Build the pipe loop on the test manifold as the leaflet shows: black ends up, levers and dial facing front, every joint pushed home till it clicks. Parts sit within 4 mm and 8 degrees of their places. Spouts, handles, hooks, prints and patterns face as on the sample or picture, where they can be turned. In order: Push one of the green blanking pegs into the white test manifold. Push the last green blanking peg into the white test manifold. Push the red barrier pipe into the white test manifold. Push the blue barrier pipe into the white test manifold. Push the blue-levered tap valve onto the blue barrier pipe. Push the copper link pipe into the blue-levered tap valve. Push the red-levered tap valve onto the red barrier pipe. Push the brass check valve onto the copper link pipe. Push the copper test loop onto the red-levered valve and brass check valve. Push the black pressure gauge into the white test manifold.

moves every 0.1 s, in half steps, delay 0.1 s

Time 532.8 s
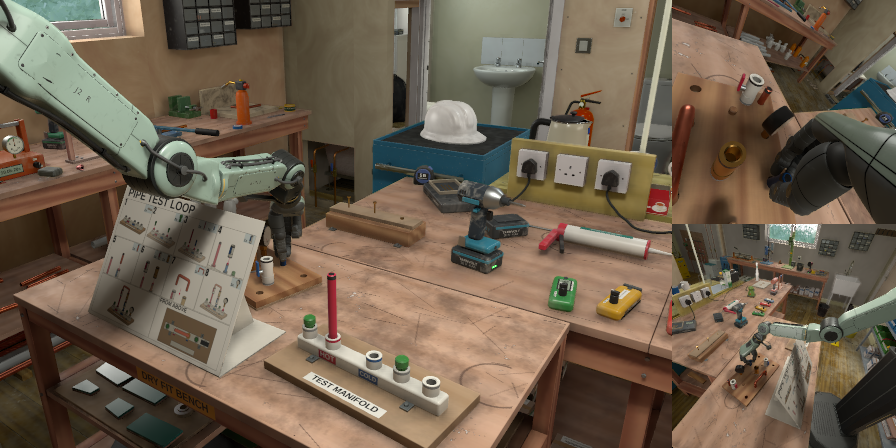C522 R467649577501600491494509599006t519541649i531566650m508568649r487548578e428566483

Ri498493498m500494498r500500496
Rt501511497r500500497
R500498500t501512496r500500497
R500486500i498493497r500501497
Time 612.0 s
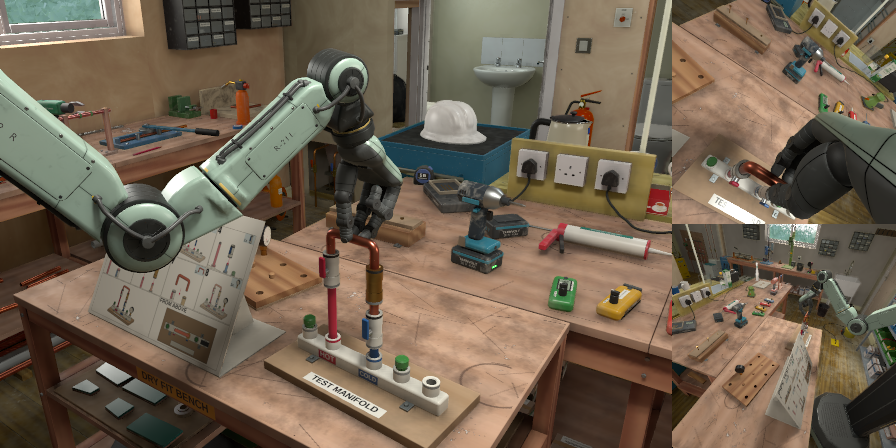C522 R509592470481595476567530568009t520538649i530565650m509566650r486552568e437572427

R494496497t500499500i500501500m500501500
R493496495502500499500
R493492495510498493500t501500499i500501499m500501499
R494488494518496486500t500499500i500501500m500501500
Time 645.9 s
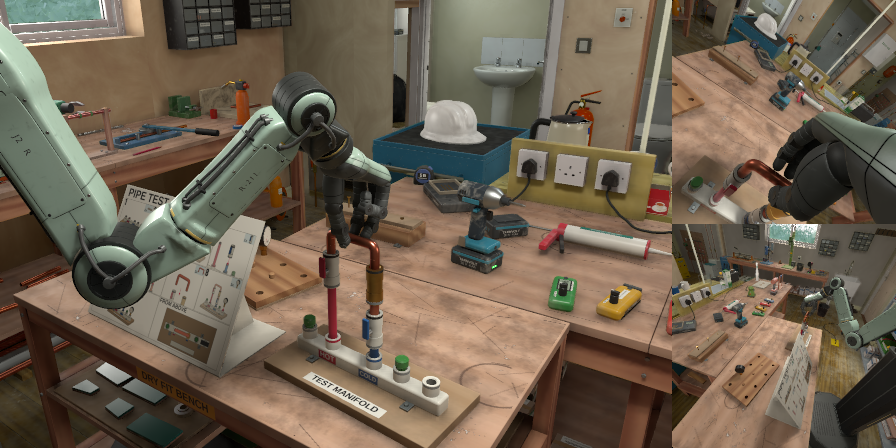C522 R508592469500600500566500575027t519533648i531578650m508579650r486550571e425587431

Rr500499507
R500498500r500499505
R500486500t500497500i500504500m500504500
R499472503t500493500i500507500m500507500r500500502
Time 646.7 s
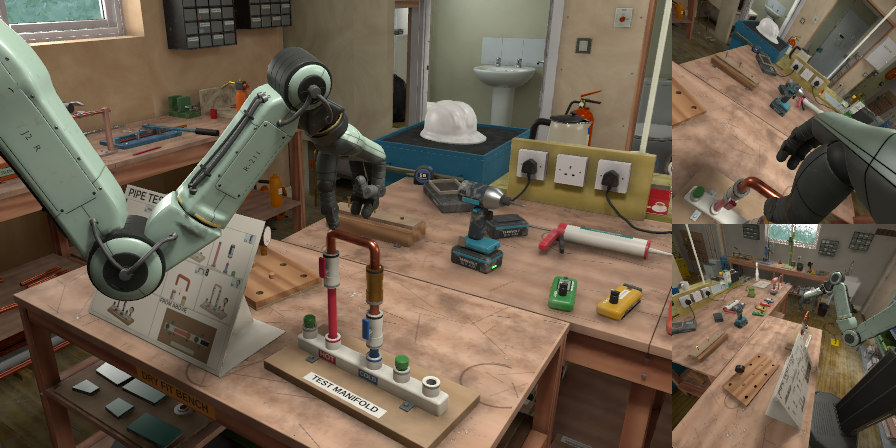C522 R505584477500600499564501577058t519518648i531595650m508595650r486549580e429585436

R458514597496490502500t500491500i500508500m500508500
R458522597496490502500
R459526594497490504500
R461528593499490503500
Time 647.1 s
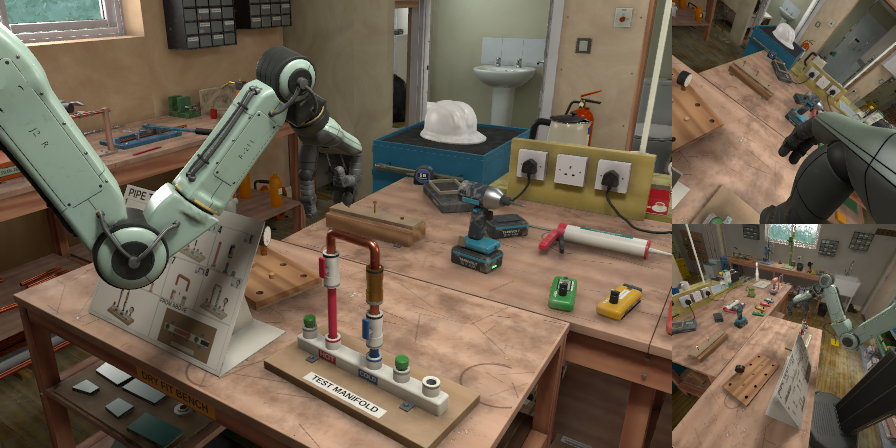C522 R495588499498600495558505581074t519509648i531603650m508603650r486549580e425585444

R461530593498490501500
R459532594498490501500
R460532591498490501500
R460534591498492501500
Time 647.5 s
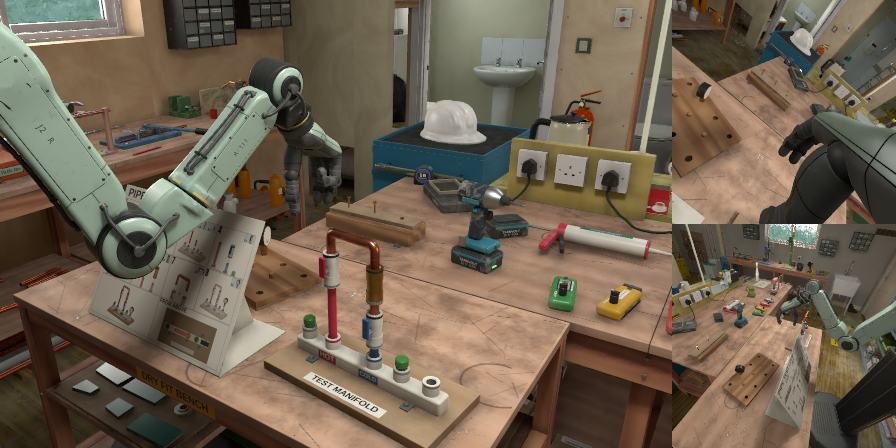C522 R486595519497600492551508586074t519509648i531603650m508603650r486549580e422585451

R461534593499492503500
R463534592499490503500
R463534592498490501500
R460534591498490501500
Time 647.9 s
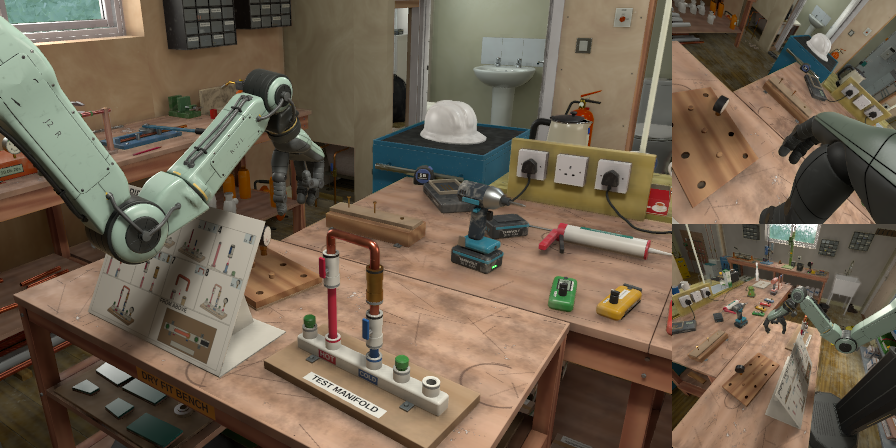C522 R477603540496599489545511589074t519509648i531603650m508603650r486549580e420583460

R461534593501490502500
R461536593501492502500
R462536590498492501500
R462536590498490501500
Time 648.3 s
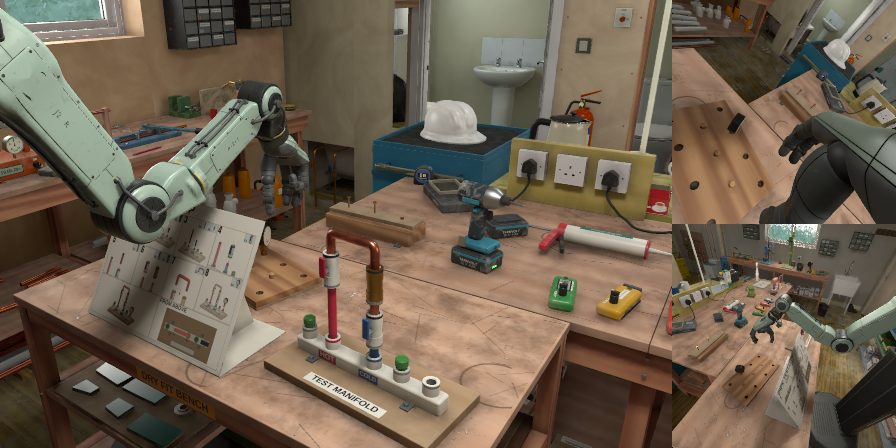C522 R469610558495599487539514591075t519509648i531603650m508603650r486549580e419580468

R463538592500490500500
R464538591500492500500
R464538587499492503500
R466538581499492503500
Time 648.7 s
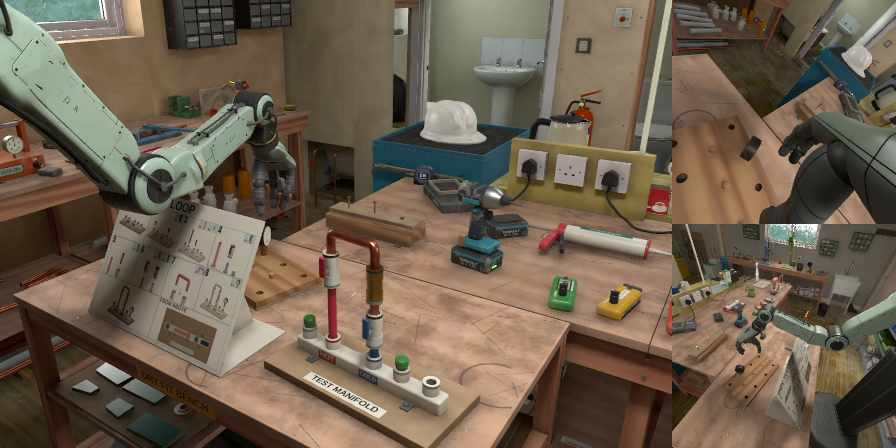C522 R461619578495599484532517593075t519509648i531603650m508603650r486549580e419572480

R472538571501494502500
R477538560502494499500
R485534540502496499500
R494528519
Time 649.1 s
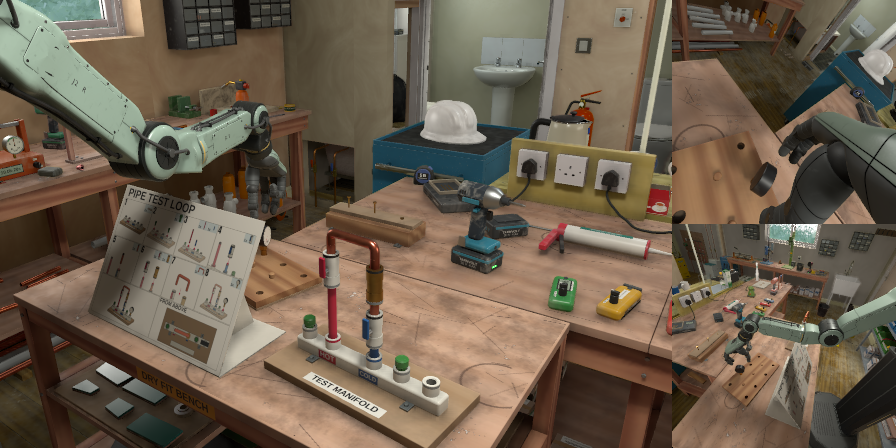C522 R454628594495598482527519595075t519509648i531603650m508603650r486549580e419560495

R501518506
hold
hold
R502518499t500503500i500499500m500499500
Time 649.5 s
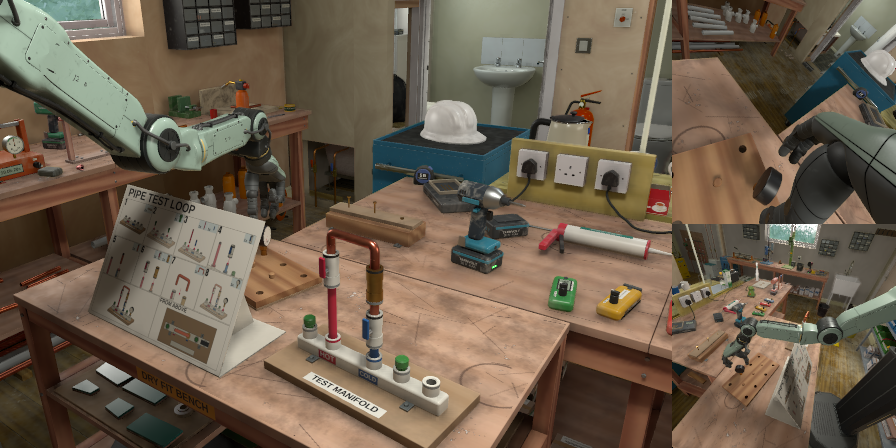C522 R454630594495598483527518595075t519509648i531603650m508603650r486549580e419559496

R502536499502498499500t500506500i500496500m500495500
R502542499t500506500i500495500
R502542499t500505500i500495500m500495500
R502534499t500504500i500495500m500495500
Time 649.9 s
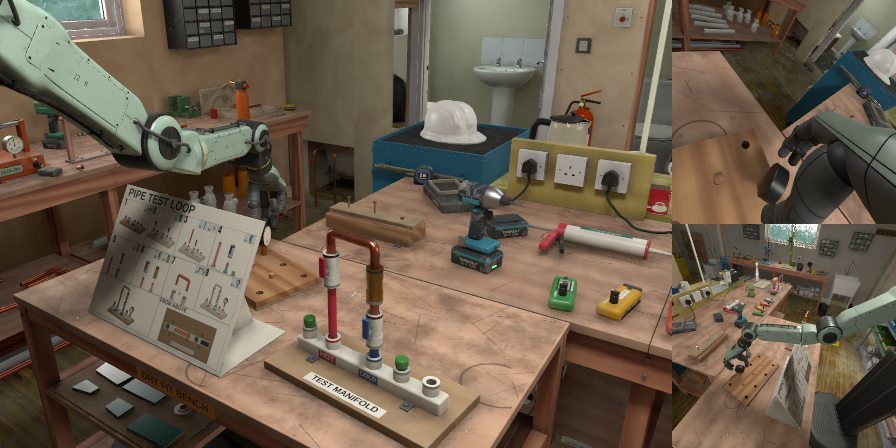C522 R454638594496598483526517595065t519515649i531599650m508599650r486549580e420559496

R500522500t500504500i500495500m500495500
Rt500504500i500495500m500495500
Rt500504500i500495500m500495500
Rt500504500i500495500m500495500
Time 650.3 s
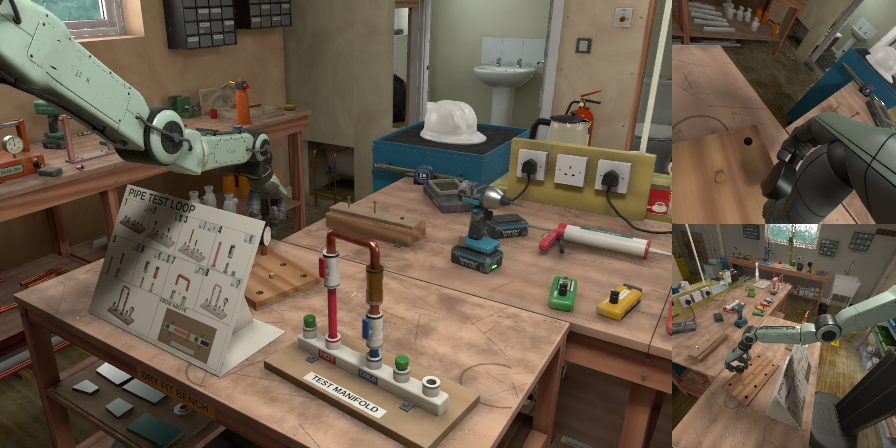C522 R454642594496599484526517595055t519519649i531593650m508593650r486549580e421557498

Rt500499500i500499500m500499500
Rt501510499i499495499m500496499r500500499
Rt502523496i499490498m500491497r500500496
Rt503532493i499486497m500486496
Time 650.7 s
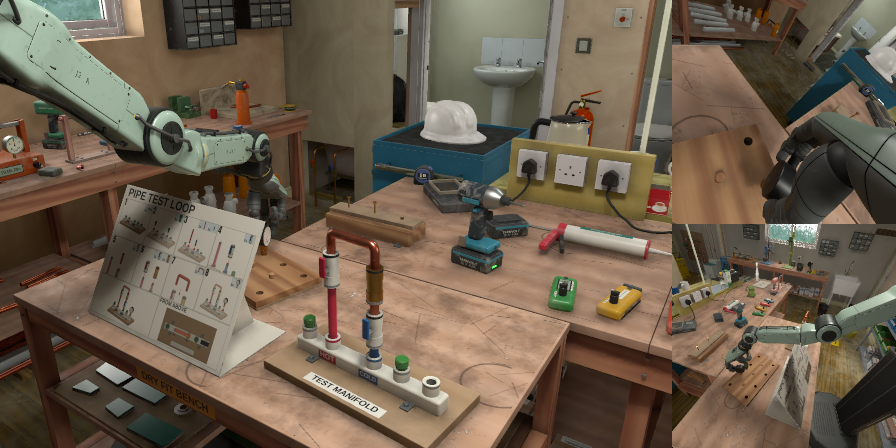C522 R454642594496599484526517595051t520521648i531591650m508591650r486549578e421557498

R500500500t502530493i499486497r500500496
Rt502530493i498483497m499484496r500500497
Rr500500497
R500498500r500501497
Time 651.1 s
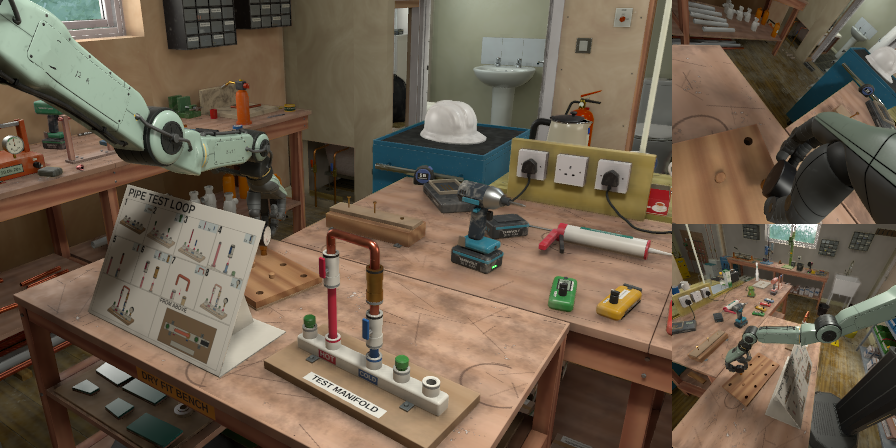C522 R454642594496599484526517595049t519522648i530590650m508590650r486549574e421557498

R500486500i499484497r500501497
R502472499
R511458492500506500500t503531493r500501497
R526452480502514499500
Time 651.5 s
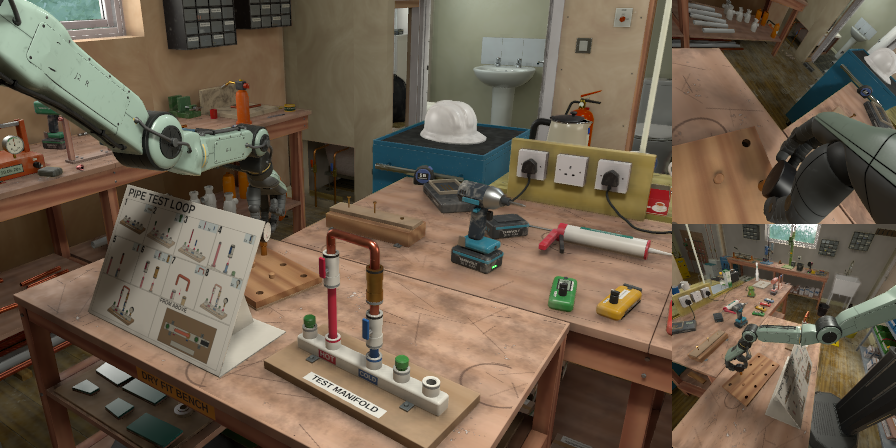C522 R454638594496599484527517595049t519522648i531590650m508590650r486550571e420558496

R547460464504522498500
R565470452503530496500r500501498
R574478447504534495500
R577484444504536495500
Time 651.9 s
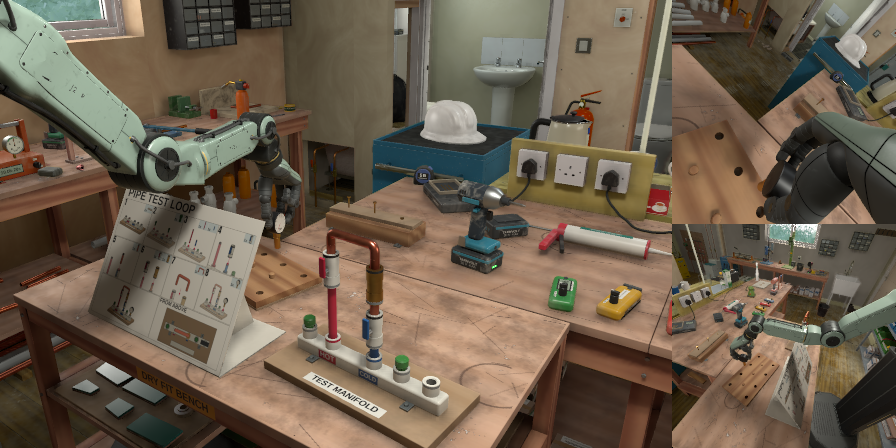C522 R468629584495599488548512587049t519522649i531590650m508590650r486551568e421568486

R577486439504536495500
R577486437504536495500
R576488433504534495500
R575490431502532495500
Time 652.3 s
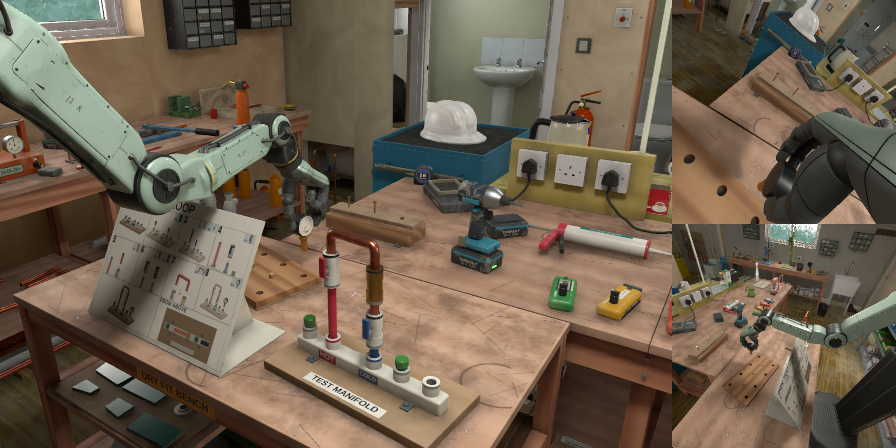C522 R485626570496600494570507571049t519522649i531590650m508590650r486551567e423573477

R574490427502532495500
R572490426504532495500
R567492422504532495500
R562492420503532496500
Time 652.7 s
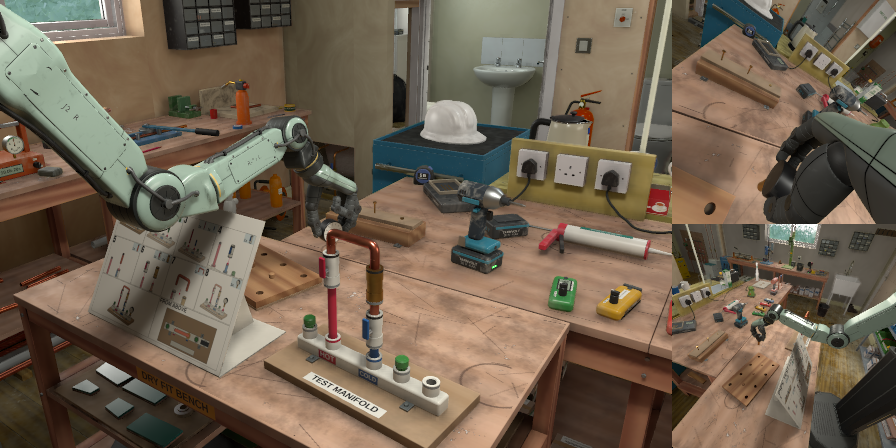C522 R501624554498600498586503551049t519522649i531590650m508590650r486551567e425577469

R561492418503530496500
R558492417503528496500
R556492414500530500500
R554490413499530503500
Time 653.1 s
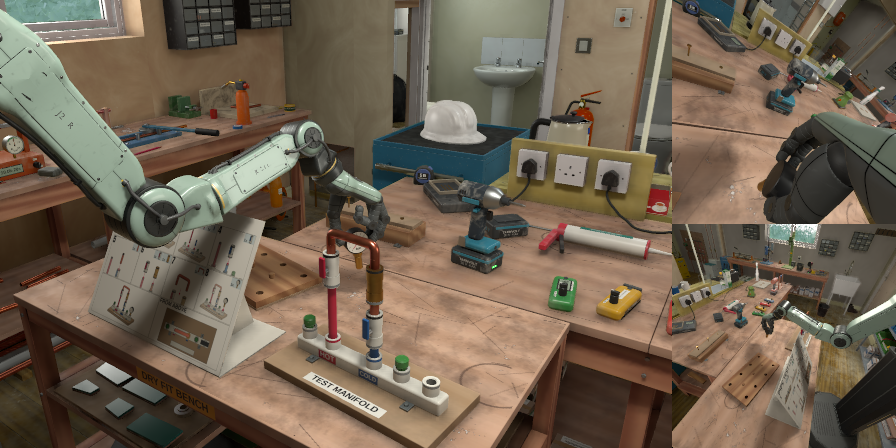C522 R515623535499600501595501530049t519522649i531590650m508590650r486551567e427579462

R550492410499528503500
R546492408499528503500
R543492405500528504500
R538490405500528504500
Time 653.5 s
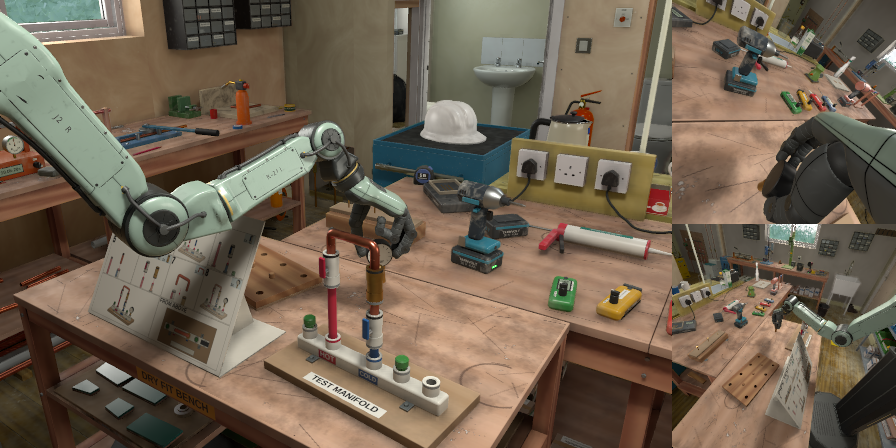C522 R524621517497600502599503511049t519522649i531590650m508590650r486551567e429580457

R536490404498530505500
R533490404498530505500
R529492401500530504500
R525494401500530504500
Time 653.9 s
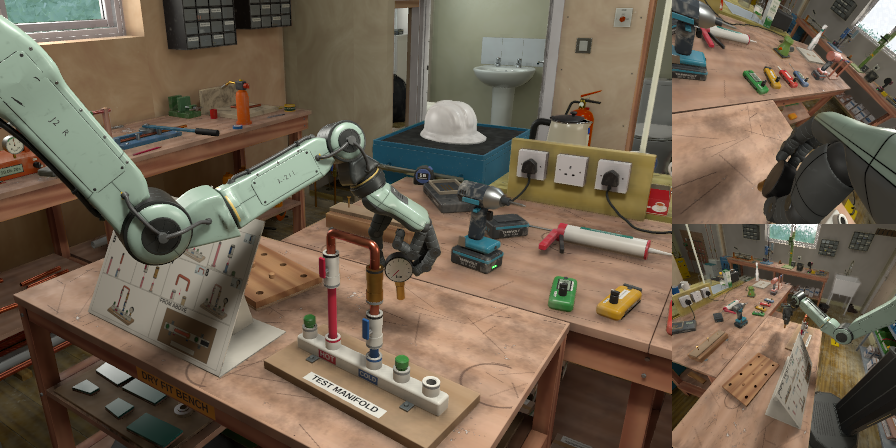C522 R532619495493600504599508488049t519522649i531590650m508590650r486551567e432580451

R522492400498530505500
R518492398498530505500
R516494397500530504500
R512496399500532504500
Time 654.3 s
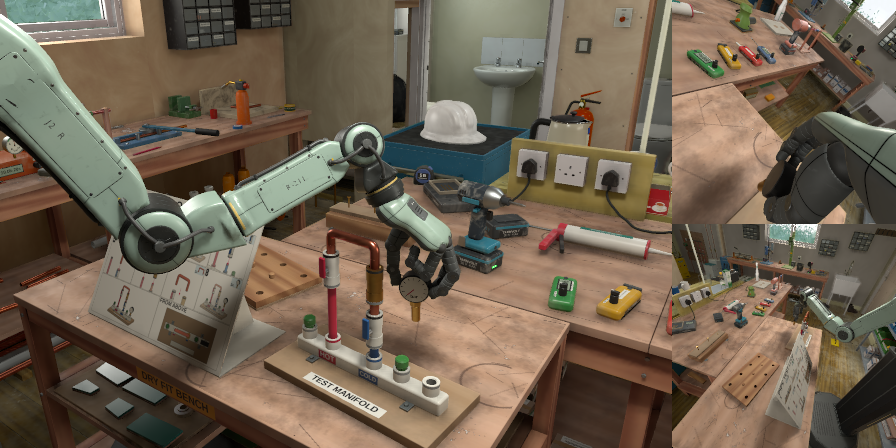C522 R537618470490599507592512462049t519522649i531590650m508590650r486551567e435581443

R509498398498532505500
R509498401498532505500
R507504410498530505500
R505510427500524504500
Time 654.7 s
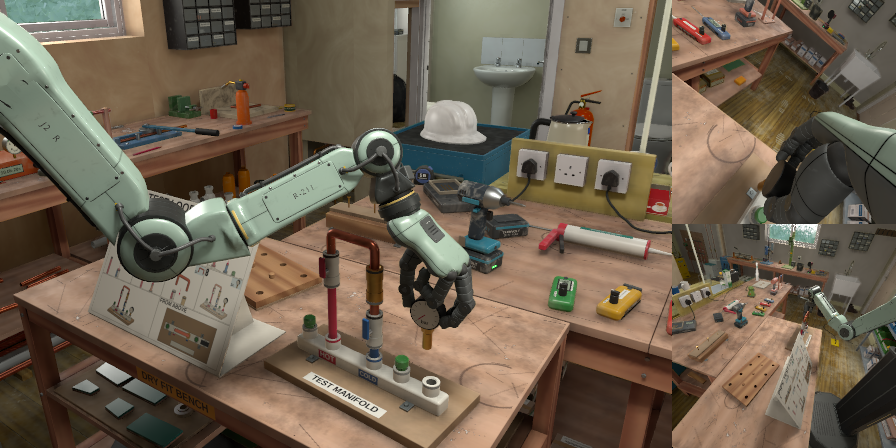C522 R539618448488599510579516441049t519522649i531590650m508590650r486551567e438580437

R502516456499516503500
R500518479498508501500
R500512496
R498504501
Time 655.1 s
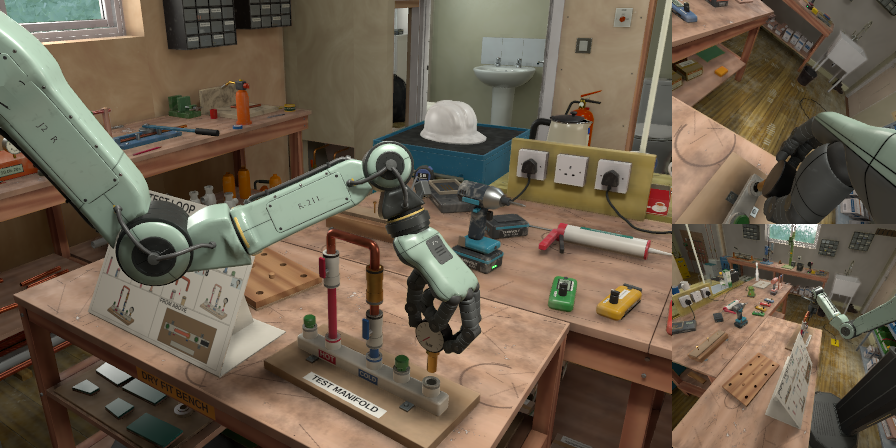C522 R539622441487599511574517435049t519522649i531590650m508590650r486551567e439580435

Rt502531493
hold
hold
R501502502494500501500
R502508504487502500500
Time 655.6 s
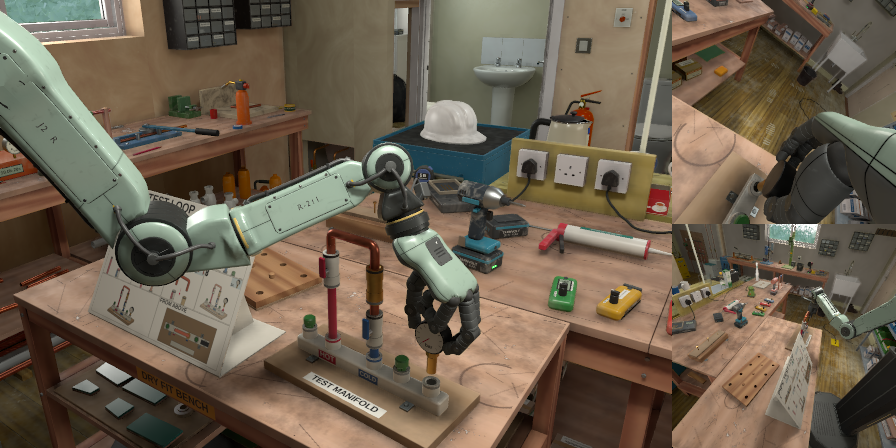C522 R539622441487599510574516435049t519522649i531590650m508590650r486551567e439580436

R501510506485502501500
R500508504487500500500
R501508502
R500512500497500499500
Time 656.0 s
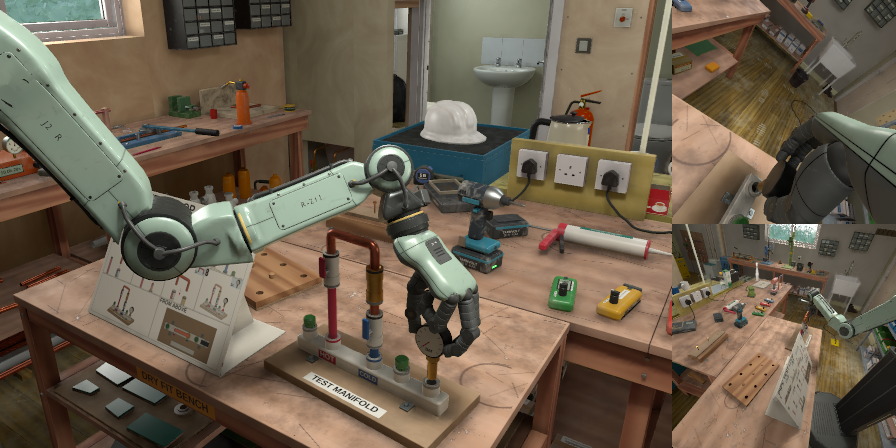C522 R539624442487599500574510433049t519522649i531590650m508590650r486551567e439580438

R499512498
R500510500
R500510500
R500514500
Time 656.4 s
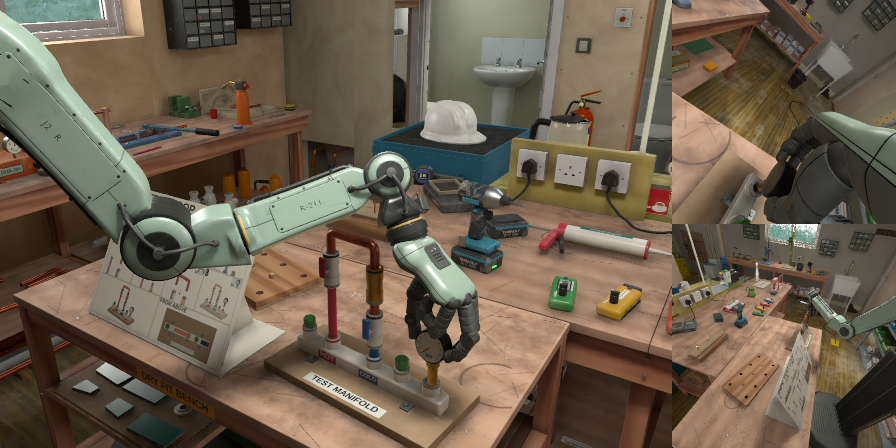C522 R539626442487599499574509433049t519522648i531590650m508590650r486551567e439580438

hold
hold
R499502498
R497494499503500501500
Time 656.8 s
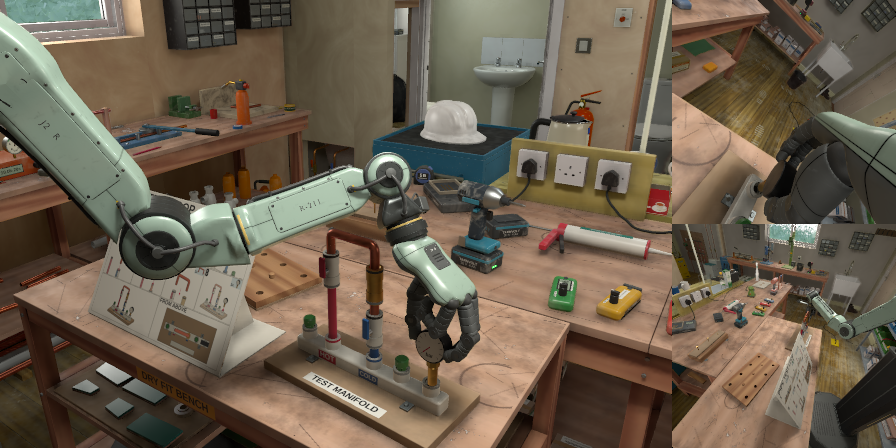C522 R539626442487599499574509433049t519521648i531590650m508590650r486551567e439580438

R498492496512500498500
R496492493521500493500
R495494496515500494500
R496496497505500497500
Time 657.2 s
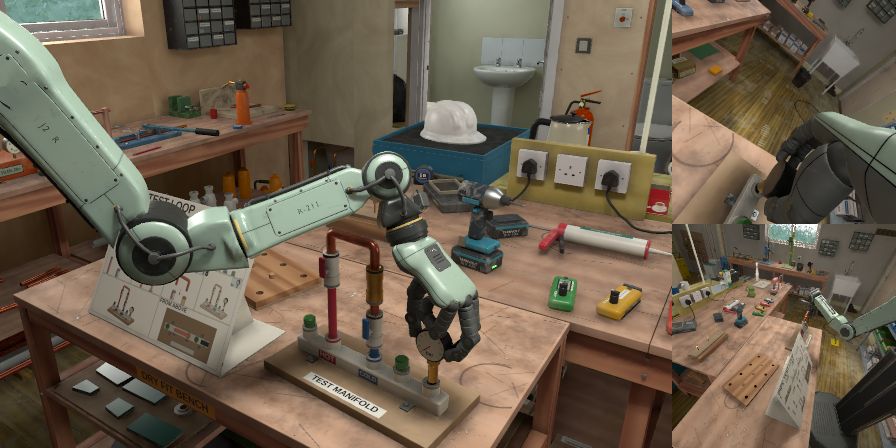C522 R539625442489599508574513434049t519522649i531590650m508590650r486551567e437581436

R501498502
hold
hold
hold
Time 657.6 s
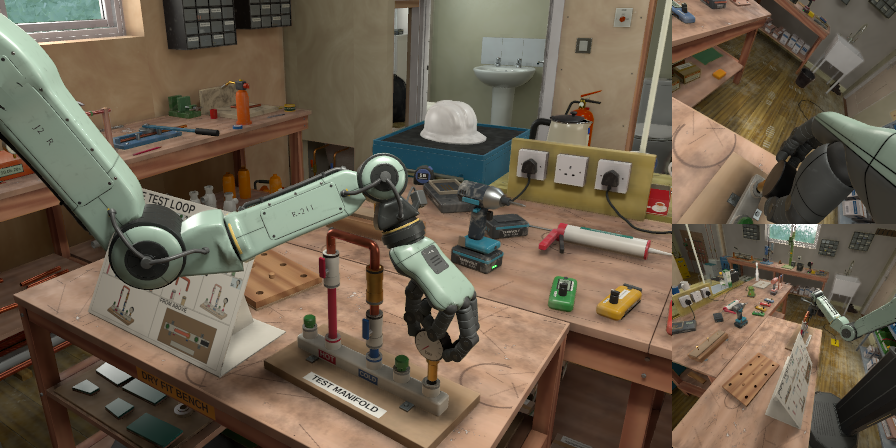C522 R539625442491599510574514435049t519522649i531590650m508590650r486551567e436582435

hold
R497498499
hold
hold
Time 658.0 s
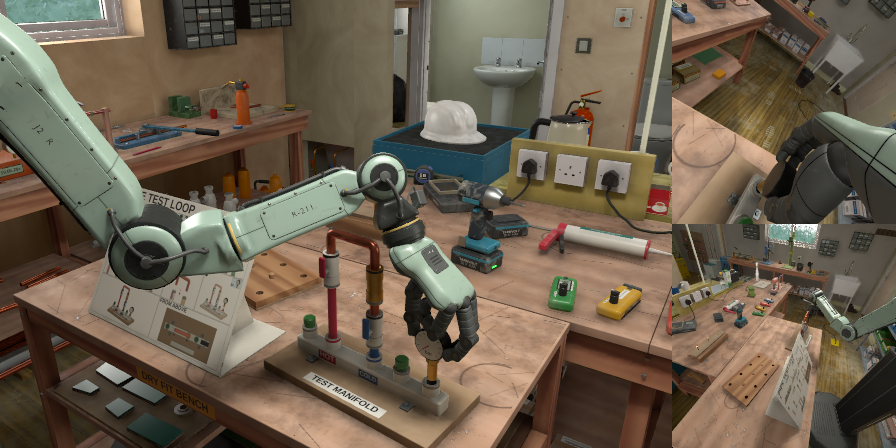C522 R539625441491599510574514435049t519522648i531590650m508590650r486551567e436582435

R499502498
R498504496
R499506498
R500508500
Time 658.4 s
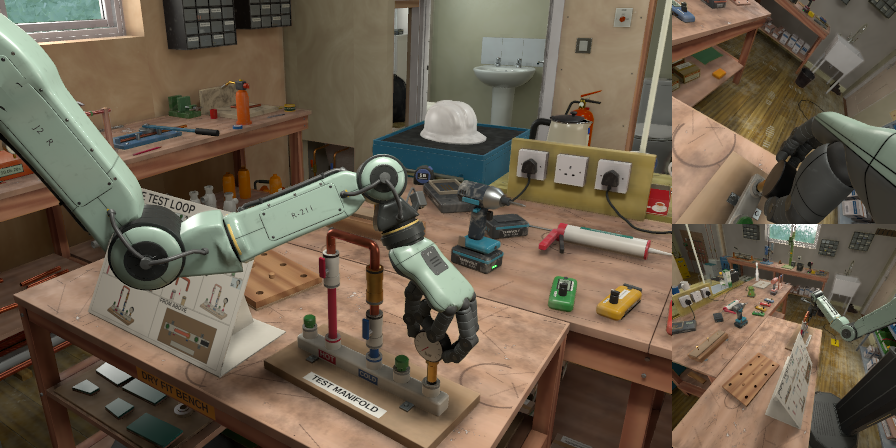C522 R538626441491599510574514435049t519522648i531590650m508590650r486551567e436582435

R500510500
R500510500
hold
hold
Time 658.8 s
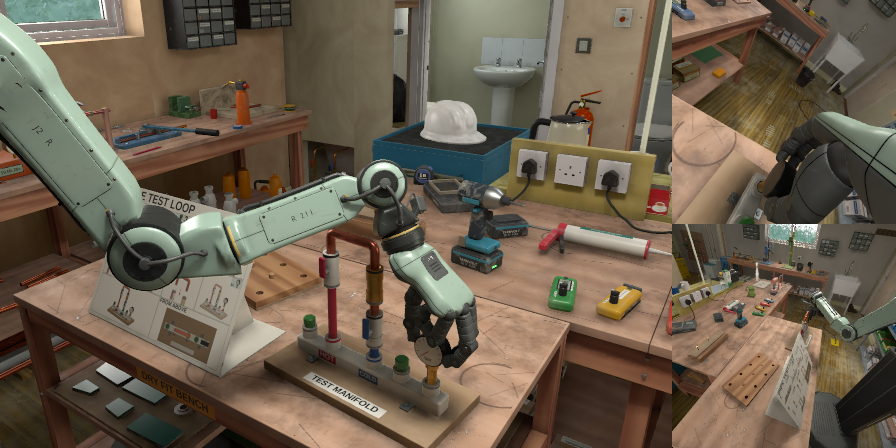C522 R539628441490599510574514435049t519522648i531590650m508590650r486551567e435582435

hold
R498508501
R498516501
R500518500
